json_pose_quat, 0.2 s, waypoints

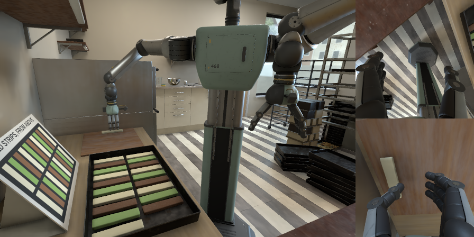R -13 -705 78, -3 -1 -100, 80 59 -3, 46, tips 0 -32 145, 23 31 147, 0 31 147, -23 31 147. L 360 174 276, 0 0 -100, 0 -100 0, 126, tips 0 76 145, 23 -74 147, 0 -74 147, -23 -74 147. Base. Camera 1014 14 472, -93 -25 -27, -27 96 2
{"right": {"position": [-0.013, -0.705, 0.078], "rotation": [0.009, -0.451, -0.893, 0.010], "gripper": 0.046, "thumb": [0.000, -0.032, 0.145], "index": [0.023, 0.031, 0.147], "middle": [0.000, 0.031, 0.147], "ring": [-0.023, 0.031, 0.147]}, "left": {"position": [0.360, 0.174, 0.276], "rotation": [0.001, -1.000, 0.000, 0.001], "gripper": 0.126, "thumb": [0.000, 0.076, 0.145], "index": [0.023, -0.074, 0.147], "middle": [0.000, -0.074, 0.147], "ring": [-0.023, -0.074, 0.147]}, "base": [0.000, 0.000, 0.000]}

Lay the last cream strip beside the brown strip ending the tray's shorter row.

{"right": {"position": [-0.047, -0.740, 0.069], "rotation": [0.008, -0.451, -0.893, 0.006], "thumb": [0.000, -0.033, 0.145], "middle": [0.000, 0.030, 0.146], "ring": [-0.023, 0.030, 0.146]}, "left": {"rotation": [0.001, -1.000, 0.000, 0.002]}}
